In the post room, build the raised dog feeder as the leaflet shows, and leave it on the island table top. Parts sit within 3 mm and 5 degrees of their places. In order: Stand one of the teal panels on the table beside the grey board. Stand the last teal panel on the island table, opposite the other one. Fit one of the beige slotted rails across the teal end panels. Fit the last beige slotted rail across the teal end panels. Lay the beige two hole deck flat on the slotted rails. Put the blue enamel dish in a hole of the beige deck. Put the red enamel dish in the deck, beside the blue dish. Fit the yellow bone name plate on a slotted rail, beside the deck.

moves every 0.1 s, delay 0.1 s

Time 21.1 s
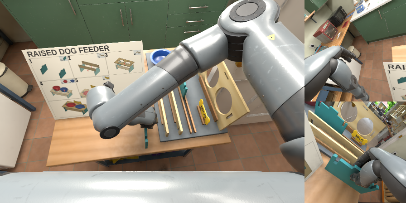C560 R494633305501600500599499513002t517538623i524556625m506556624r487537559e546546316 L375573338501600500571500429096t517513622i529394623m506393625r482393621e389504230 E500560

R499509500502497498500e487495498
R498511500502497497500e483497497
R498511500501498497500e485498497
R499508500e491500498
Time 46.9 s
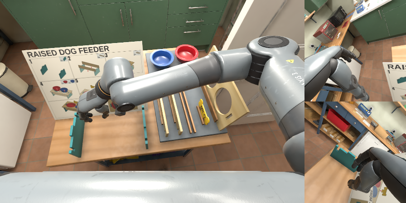C560 R453624307495600500401495485034t516522623i526572625m506572624r487540567e566563313 L375574338501600500571500429096t517513622i529394623m506393625r482393621e389504230 E500560

R550503522
R550499522500500498500
R550496523
R549494524
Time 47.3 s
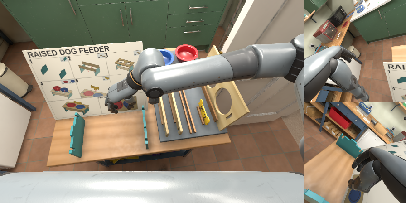C560 R475624317496600500401496485034t516522623i526572625m506572624r487540567e585557309 L375574338501600500571500429096t517513622i529394623m506393625r482393621e389504230 E500560

R548493524
R548492524500500498500
R547497523e523488483
R544504523500500498500
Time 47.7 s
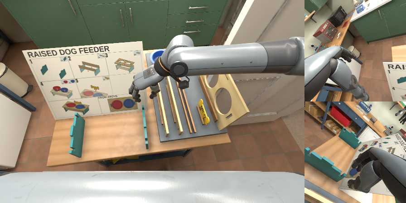C560 R496621327498600500401498485034t516522623i526572625m506572624r487540567e600551301 L375574338501600500571500429096t517513622i529394623m506393625r482393621e389504230 E500560

R535515519
R524524512500500498500
R512524506
R504518503
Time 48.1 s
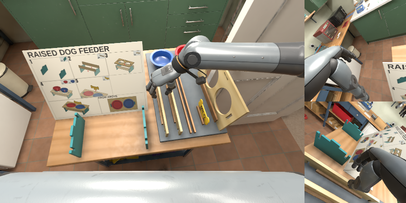C560 R510629334500600500401500485034t516522623i526572625m506572624r487540567e605552296 L375574338501600500571500429096t517513622i529394623m506393625r482393621e389504230 E500560

R500510501
hold
hold
hold
R500507500t501504500i499494500m500495500
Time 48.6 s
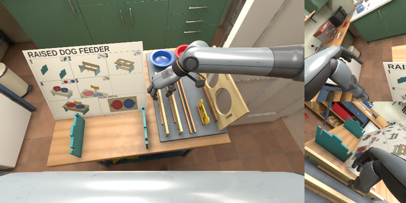C560 R510632335500600500401500485034t516522623i526572625m506572624r487540567e605554296 L375574338501600500571500429096t517513622i529394623m506393625r482393621e389504230 E500560

R501514500
R501521499499500499500i499494500m500495500
R501524499t500503501i499494500m500495500e494508504
R500521500t500503501i499494500m500495500
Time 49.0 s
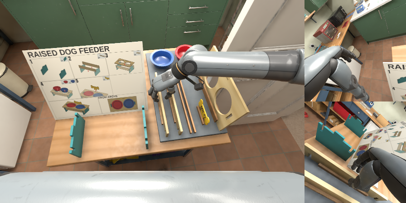C560 R511638335501600500401501485025t517525623i525566625m506568624r487540567e604557297 L375574338501600500571500429096t517513622i529394623m506393625r482393621e389504230 E500560

R500515501t500503500i499494500m500495500
R500508500t500506500i499494500m500495500
Rt500506500i499494500m500495500
Ri500497500m500495500
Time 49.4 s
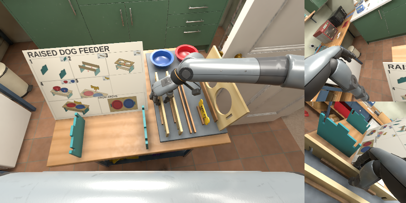C560 R511644334501600499401501485015t517529624i525559625m506562625r487540567e602559298 L375574338501600500571500429096t517513622i529394623m506393625r482393621e389504230 E500560

Rt500505500i500499499m500495500
R501500500t500506500m500495500
Rt500502499i500497499m500499499
Rt502518493i499487496m500491495r500500499
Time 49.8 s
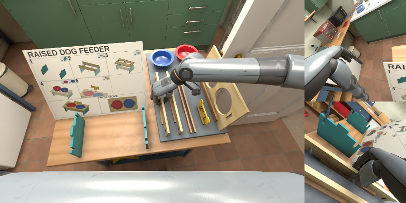C560 R511644334501600500401501485006t517534624i524558625m506557625r487540567e603559298 L375574338501600500571500429096t517513622i529394623m506393625r482393621e389504230 E500560

Rt505534482i498479491m500483489r500500497
Rt507545472i498474487m500477486
Rt507543473r500500497
Ri498473486r500500497
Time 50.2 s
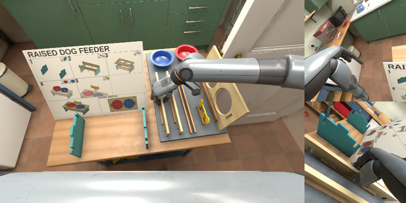C560 R511645334501600500401501485002t517538623i524556625m506557624r487541564e603559298 L375574338501600500571500429096t517513622i529394623m506393625r482393621e389504230 E500560

Rt508542474
Rt509541474m500477486r500497497
hold
hold
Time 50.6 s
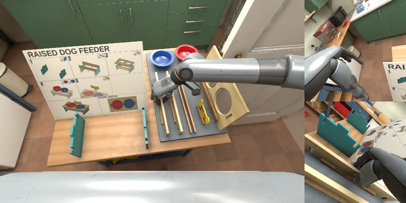C560 R511644334501600500401501485002t516538623i524556625m506557624r487540561e603559298 L375574338501600500571500429096t517513622i529394623m506393625r482393621e389504230 E500560

hold
hold
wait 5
R501492500
R501482500
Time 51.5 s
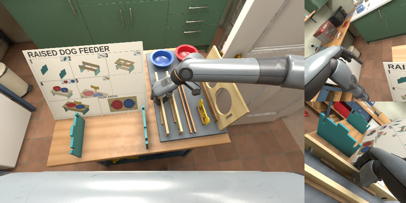C560 R511644334501600499401501485002t517538623i524556625m506557624r487538560e603559298 L375574338501600500571500429096t517513622i529394623m506393625r482393621e389504230 E500560

R500474500
R500468500
R499458499500499500500
R498450500e506475497
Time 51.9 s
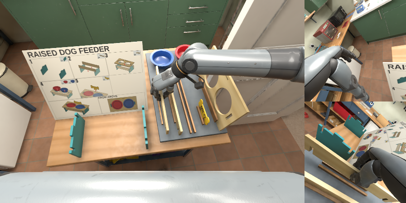C560 R511632334501600500401501485002t517538623i524557625m506556624r487538560e604555297 L375574338501600500571500429096t517513622i529394623m506393625r482393621e389504230 E500560

R495446500500498500500e503474500
R493445501500498500500e500475500
R490445501500497500500
R487446502500496500500
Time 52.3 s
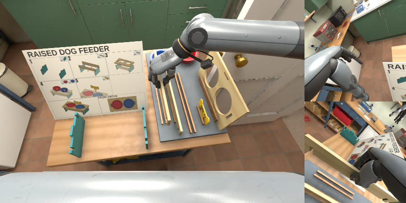C560 R508608335501600501402501483002t517538623i524557625m506556624r487538560e606544296 L375574338501600500571500429096t517513622i529394623m506393625r482393621e389504230 E500560

R483448502499495500500
R479450503499494500500e481483514
R471453504500491500500
R464458505500489500500
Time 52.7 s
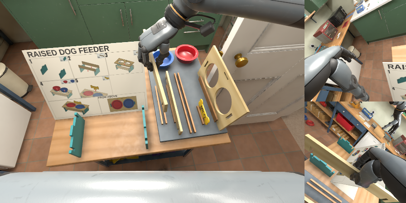C560 R500586336501600500403501474002t517538623i524557625m506556624r487538560e601536299 L375574338501600500571500429096t517513622i529394623m506393625r482393621e389504230 E500560

R456468506500487500500
R451478507500486500500e448496526
R448487506500484500500e441496523
R448493502500483500500
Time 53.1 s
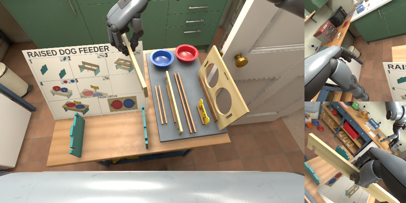C560 R481574338501600500410501456002t518538623i524557625m506556624r487538560e582534310 L375574338501600500571500429096t517513622i529394623m506393625r482393621e389504230 E500560

R452498494500482501500
R459500485501481501500
R470504476501481501500
R479507468501481501500e475502501
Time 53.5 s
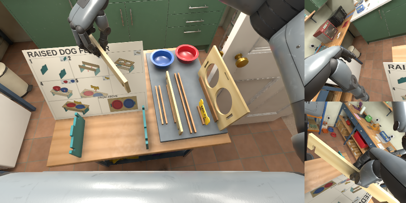C560 R461573334501600500426501432002t518538623i524557625m506556624r487538560e558535315 L375574338501600500571500429096t517513622i529394623m506393625r482393621e389504230 E500560

R488510460500481500500e488502499
R496513453500482500500e494505501
R503516449500483500500e503509501
R507519448500483500500e504509501
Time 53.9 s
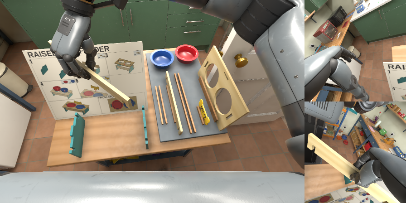C560 R457578316501600501448501415002t518538623i524557625m506556624r487538560e551537316 L375574338501600500571500429096t517513622i529394623m506393625r482393621e389504230 E500560

R509524452500483500500e502512501
R509530456499482500500e498516501
R507537461499481500500e493519501
R505543467499481500500e488520499
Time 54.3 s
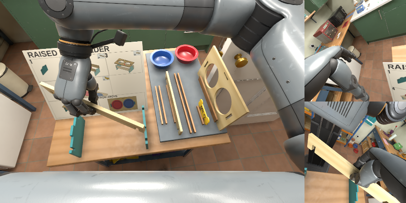C560 R460590296501600501473501404002t518538623i524557625m506556624r487538560e552542316 L375574338501600500571500429096t517513622i529394623m506393625r482393621e389504230 E500560

R504548475500482500500e486523498
R503550482500482501500e484524497
R502548488500484501500e484523496
R502543494500487500500e486519496
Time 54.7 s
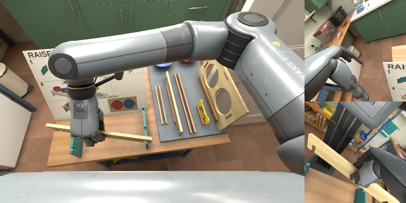C560 R462611286500600501500501400002t518538623i524557625m506556624r487538560e546551316 L375574338501600500571500429096t517513622i529394623m506393625r482393621e389504231 E500560

R501532498500491500500e488514496
R500520499500494500500e492510497
R500509499e496502499
Re499500500
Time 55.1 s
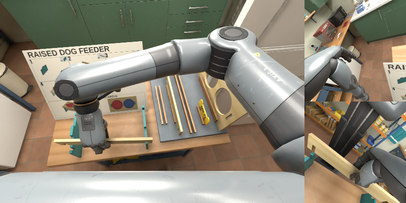C560 R462624284500600501513501401002t518538623i524557625m506556624r487538560e542558314 L375574338501600500571500429096t517513622i529394623m506393625r482393621e389504230 E500560

hold
hold
R500500501500500500500
R500502501499498499500
R499504501498497498500
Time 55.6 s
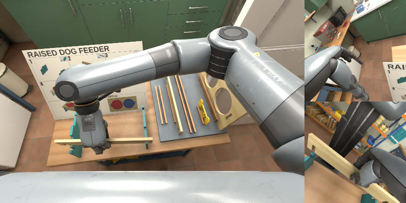C560 R462624284500600501513501401002t518538623i524557625m506556624r487538560e541558314 L375574338501600500571500429096t517513622i529394623m506393625r482393621e389504230 E500560

R499504501497496498500
R499504502497496498500
R500505502498497498500
R500505501498497498500
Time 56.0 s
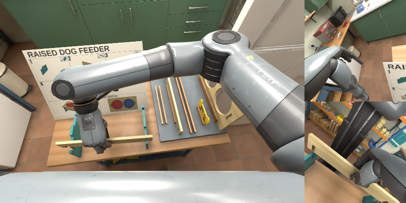C560 R462626285503600497518496402002t518538623i524557625m506556624r487538560e538560313 L375574338501600500571500429096t517513622i529394623m506393625r482393621e389504230 E500560

R500504501
R500504500
R500504500
R500504500
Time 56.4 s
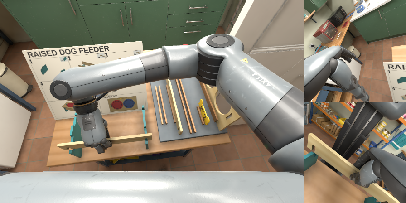C560 R462628285505600495521494402002t518538623i524557625m506556624r487538560e536561312 L375574338501600500571500429096t517513622i529394623m506393625r482393621e389504230 E500560

R500505500
R500505500
R500504500
R500504500
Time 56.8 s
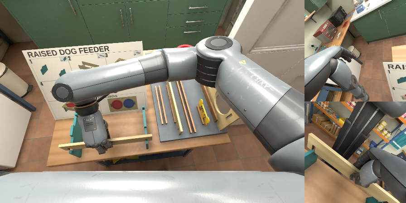C560 R462630285505600495521494402002t518538623i524557625m506556624r487538560e536562312 L375574338501600500571500429096t517513622i529394623m506393625r482393621e389504230 E500560

R500504500
R500504500
R500504500
R500504499
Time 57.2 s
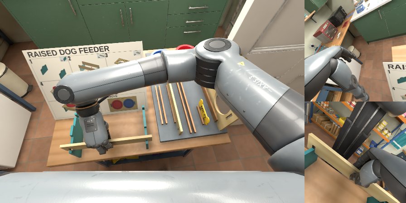C560 R462632285505600495520494402002t518538623i524557625m506556624r487538560e536563311 L375574338501600500571500429096t517513622i529394623m506393625r482393621e389504230 E500560

hold
hold
R500500500
hold
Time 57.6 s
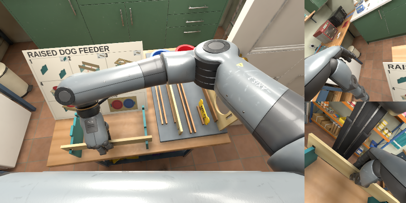C560 R462633285505600495520494402002t518538623i524557625m506556624r487538560e536564311 L375574338501600500571500429096t517513622i529394623m506393625r482393621e389504230 E500560

hold
hold
R501501499500499500500
hold
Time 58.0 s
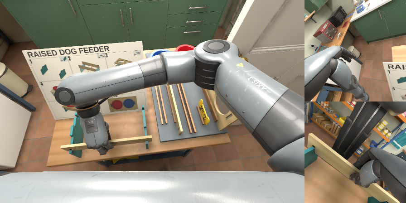C560 R462633285505600495521494402002t518538623i524557625m506556624r487538560e536564311 L375574338501600500571500429096t517513622i529394623m506393625r482393621e389504230 E500560

R500502500
R500502500
R500502500
R500503500
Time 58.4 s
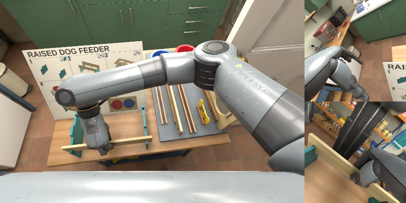C560 R462634285505600495521494402002t518538623i524557625m506556624r487538560e535564311 L375574338501600500571500429096t517513622i529394623m506393625r482393621e389504230 E500560

R500504500
R500504500
R500505500e499499500
R500505500
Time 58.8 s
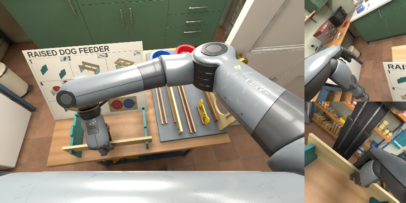C560 R462636285505600495521494402002t518538623i524557625m506556624r487538560e535565311 L375574338501600500571500429096t517513622i529394623m506393625r482393621e389504230 E500560

R500505500
R500505500
R500505500
R500505500
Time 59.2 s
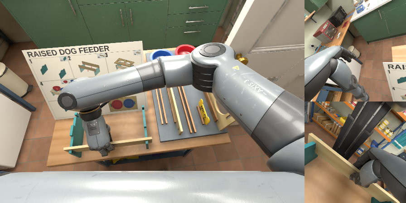C560 R462638285505600495521494402002t518538623i524557625m506556624r487538560e534566310 L375574338501600500571500429096t517513622i529394623m506393625r482393621e389504230 E500560

R500505500
R500504500
R500503500
hold
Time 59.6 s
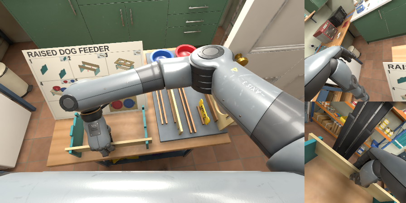C560 R462640285505600496521494402002t518538623i524557625m506556624r487538560e534567310 L375574338501600500571500429096t517513622i529394623m506393625r482393621e389504230 E500560

hold
R500501500
hold
R500500500
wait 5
Rt507539476i498473487m500479487
Rt503521491i499487495m500489495
Rt500499500i500500499m500499500
Ri500501500m500501500
Rt500499500i500501500m500502500
Rt500499499i500502500m500502499
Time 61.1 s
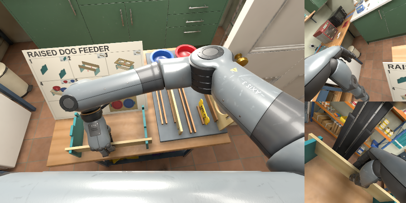C560 R462640285505600496521494402006t518536623i525559625m506557625r487538560e534567310 L375574338501600500571500429096t517513622i529394623m506393625r482393621e389504230 E500560

Rt500498499i500503499m500503499
Rt500491500i501509499m500509500r500501503
Rt499492501i501507499m500508500r500501504
Rm500505500r500501504
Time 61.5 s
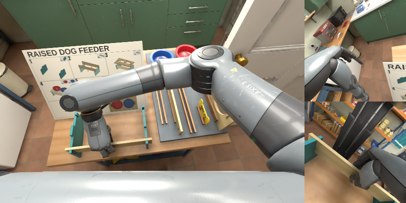C560 R462640285505600496521495402013t518533622i525563625m506562624r487538560e534567310 L375574338501600500571500429096t517513622i529394623m506393625r482393621e389504230 E500560

Ri500501500m500501500r500502504
Ri500499500
Rr500501502
Rr500500501
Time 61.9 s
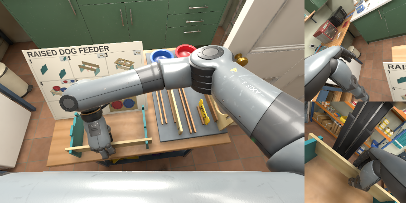C560 R462640285505600496521494402024t517527623i525567624m506567624r487540565e534567310 L375574338501600500571500429096t517513622i529394623m506393625r482393621e389504230 E500560

Rr500500501
Rt500499500i500502500m500502500
R500495500t500495500i501506500m500506500
R500486500
R501475500500502500500
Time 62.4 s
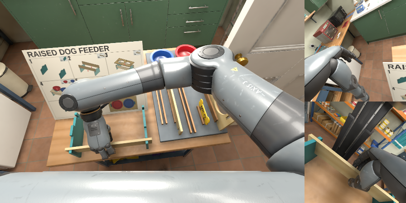C560 R462639285505600495521494402029t517524623i526570624m506570624r487540567e534567310 L375574338501600500571500429096t517513622i529394623m506393625r482393621e389504230 E500560

R501465501500504500500
R503459503500508500500e516480509
R506458506501514500500
R510464511501518500500
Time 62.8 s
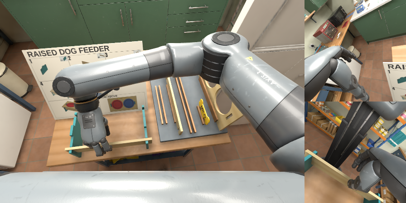C560 R463623286505600496512495401034t517522623i526572624m506572624r487540567e539560313 L375574338501600500571500429096t517513622i529394623m506393625r482393621e389504230 E500560

R514472516500519500500
R519481521500519501500
R524490526500519500500e543492501
R528499532500519500500e544494498
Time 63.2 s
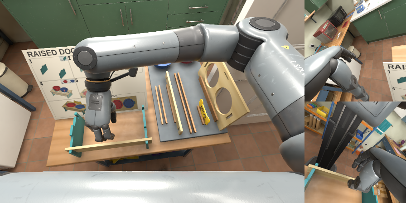C560 R469612294502600496484496401034t517522623i526572624m506572624r487540567e554554316 L375574338501600500571500429096t517513622i529394623m506393625r482393621e389504230 E500560

R531506536501519500500e544497495
R535507537501519500500e544498492
R537505537501519500500e543498489
R539502535501519500500e543496486
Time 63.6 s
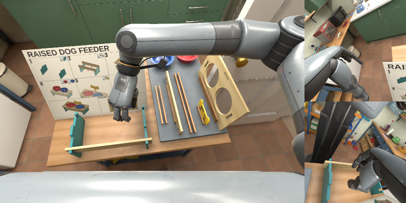C560 R484614309500600496456497410034t517522623i526572624m506572624r487540567e573553314 L375574338501600500571500429096t517513622i529394623m506393625r482393621e389504230 E500560

R540499532500519499500e541492484
R541495529500519499500
R543493528501519499500
R542494525501519500500
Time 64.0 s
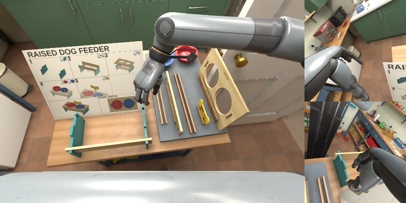C560 R501613323500600497432498427034t517522623i526572624m506572624r487540567e591550307 L375574338501600500571500429096t517513622i529394623m506393625r482393621e389504230 E500560

R540496522501518500500
R534503519501518499500e524493480
R527511515501519499500e520494482
R520520512500519499500e516500485
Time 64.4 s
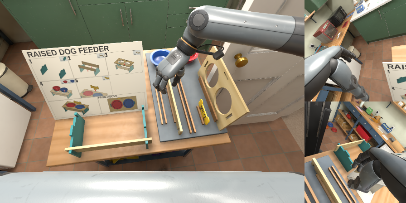C560 R517613333500600499414499449034t517522623i526572624m506572624r487540567e604547297 L375573338501600500571500429096t517513622i529394623m506393625r482393621e389504230 E500560

R516526509500519499500e513503487
R511531506501518499500e510507489
R507532503501516500500e507507492
R503527502501513500500
